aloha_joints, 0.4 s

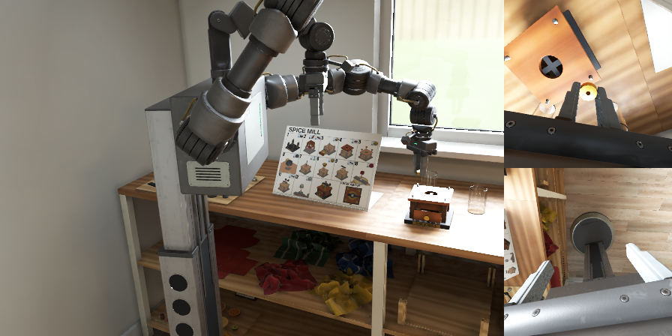R joints 142 7 -89 118 -66 48 -148, 317 -19 468, 0 0 -100, 0 -100 0, 110. L joints 98 32 -121 56 -71 20 147, 637 420 159, 0 0 -100, -53 85 0, 24. Torso joints 826. Base. Camera 451 -1261 755, -24 91 -33, 97 23 -6
[1.706, 0.563, -2.107, 0.976, -1.239, 0.348, 2.568, 0.22, 2.475, 0.127, -1.555, 2.064, -1.154, 0.831, -2.581, 1.00, 0.826, 0.000, 0.000, 0.000]

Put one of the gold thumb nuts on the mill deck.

[1.638, 0.568, -2.065, 0.945, -1.224, 0.309, 2.696, 0.00, 2.474, 0.129, -1.554, 2.066, -1.153, 0.830, -2.580, 1.00, 0.826, 0.000, 0.000, 0.000]
